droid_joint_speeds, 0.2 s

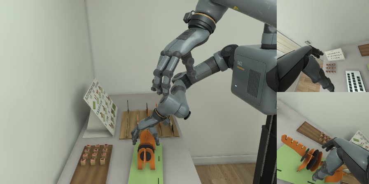R joints 55 28 -70 99 23 -94 94, 581 -4 147, -1 -4 -100, 95 -32 0, 90, tips 17 -7 123, 28 100 124, 6 100 125, -17 100 121. L joints 99 96 -66 95 -95 91 -134, 539 333 533, 0 0 -100, -91 -42 0, 96, tips 17 13 122, 29 -106 123, 6 -107 125, -18 -107 121. Torso joints 771. Base. Camera 686 844 701, -9 -94 -34, -99 11 -4

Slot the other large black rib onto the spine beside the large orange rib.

[0.05, 0.24, 0.16, 0.25, 0.16, -0.10, -0.11, 0.06, 0.000, 0.000, 0.000, 0.000, 0.000, 0.000, 0.000, 0.000, 0.000, 0.000, 0.000, 0.000, 0.02, -0.02, 0.00, -0.02, -0.01, 0.02, 0.00, 0.00, 0.000, 0.000, 0.000, 0.000, 0.000, 0.000, 0.000, 0.000, 0.000, 0.000, 0.000, 0.000, -0.007, 0.000, 0.000, 0.00]
